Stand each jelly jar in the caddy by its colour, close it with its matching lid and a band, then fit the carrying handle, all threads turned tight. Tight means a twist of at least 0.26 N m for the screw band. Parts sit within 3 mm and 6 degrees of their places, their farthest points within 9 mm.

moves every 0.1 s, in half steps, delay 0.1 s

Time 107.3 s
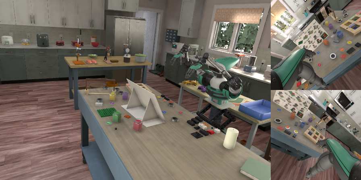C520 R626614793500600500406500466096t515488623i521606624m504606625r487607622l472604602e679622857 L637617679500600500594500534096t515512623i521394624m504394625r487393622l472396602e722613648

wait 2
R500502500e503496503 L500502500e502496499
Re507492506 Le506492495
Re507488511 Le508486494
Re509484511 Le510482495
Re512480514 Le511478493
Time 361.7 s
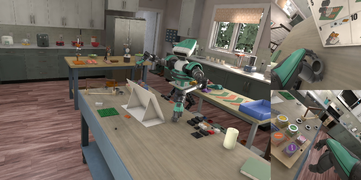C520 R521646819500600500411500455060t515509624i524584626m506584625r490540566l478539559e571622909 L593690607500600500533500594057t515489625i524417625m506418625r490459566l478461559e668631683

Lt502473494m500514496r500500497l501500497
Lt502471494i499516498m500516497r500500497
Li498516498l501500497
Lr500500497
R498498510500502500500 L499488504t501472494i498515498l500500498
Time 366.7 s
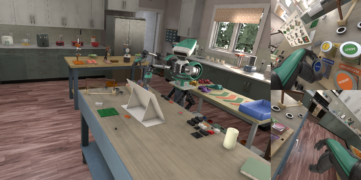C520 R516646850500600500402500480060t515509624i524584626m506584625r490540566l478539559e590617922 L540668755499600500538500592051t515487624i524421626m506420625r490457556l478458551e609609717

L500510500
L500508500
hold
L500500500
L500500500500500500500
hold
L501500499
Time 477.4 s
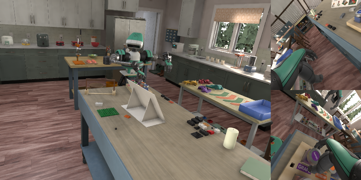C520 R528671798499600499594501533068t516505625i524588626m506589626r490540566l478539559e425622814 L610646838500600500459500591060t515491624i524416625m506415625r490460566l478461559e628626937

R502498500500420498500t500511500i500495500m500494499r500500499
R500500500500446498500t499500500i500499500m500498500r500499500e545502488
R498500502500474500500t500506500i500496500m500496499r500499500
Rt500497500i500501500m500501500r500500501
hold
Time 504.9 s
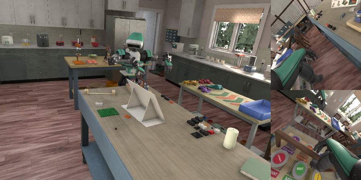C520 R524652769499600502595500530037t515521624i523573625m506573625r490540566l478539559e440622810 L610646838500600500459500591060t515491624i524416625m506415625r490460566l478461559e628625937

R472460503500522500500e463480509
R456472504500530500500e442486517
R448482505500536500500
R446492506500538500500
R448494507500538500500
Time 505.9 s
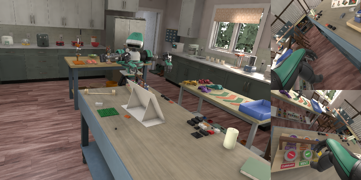C520 R501643772500600502595500470037t515521624i523573625m506573625r490540566l478539559e411618822 L610646838500600500459500591060t515491624i524416625m506415625r490460566l478461559e628625937

R446496506500538500500
R448498505500538500500
R448500505500538500500
R446500506500538502500
R446500506500538502500
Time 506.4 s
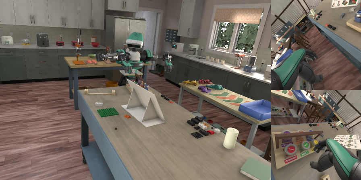C520 R488643773501600502582500443037t515521624i523573625m506573625r490540566l478539559e402618830 L610646838500600500459500591060t515491624i524416625m506415625r490460566l478461559e628625937

R448500505500538502500
R448502505500538500500
R448506507500538500500
R448508507500538502500
R448510505500538502500
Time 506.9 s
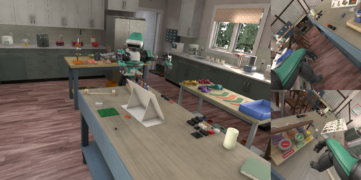C520 R473644775501600501555500416037t515521624i523573625m506573625r490540566l478539559e393619842 L610646838500600500459500591060t515491624i524416625m506415625r490460566l478461559e628625937

R448510505500538502500
R448512505500538502500
R450512505500536500500
R452510505500534500500e485508527
R456510504500532502500e487508521
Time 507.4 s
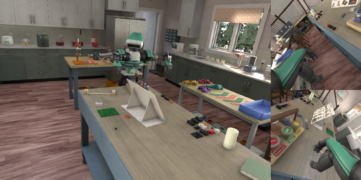C520 R462647776502600501528500404037t515521624i523573625m506573625r490540566l478539559e389620849 L610646838500600500459500591060t515491624i524416625m506415625r490460566l478461559e628625937

R474506503500520502500e494506511
R490500502e498500502
Re500502500
hold
hold
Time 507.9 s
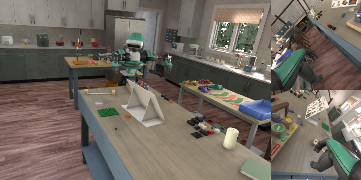C520 R457648776501600501516501401037t515521624i523573625m506573625r490540566l478539559e387621852 L610646838500600500459500591060t515491624i524416625m506415625r490460566l478461559e628626937

hold
hold
hold
hold
hold
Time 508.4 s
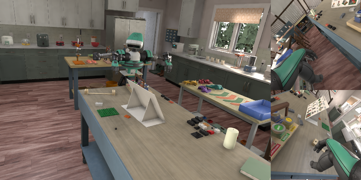C520 R457648776501600501516501401037t515521624i523573625m506573625r490540566l478539559e387621852 L610646838500600500459500591060t515491624i524416625m506415625r490460566l478461559e628626936

hold
hold
hold
hold
hold
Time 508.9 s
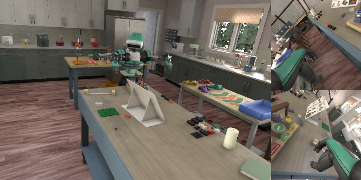C520 R457648776501600501516501401037t515521624i523573625m506573625r490540566l478539559e387621852 L610646838500600500459500591060t515491624i524416625m506415625r490460566l478461559e628626936

done
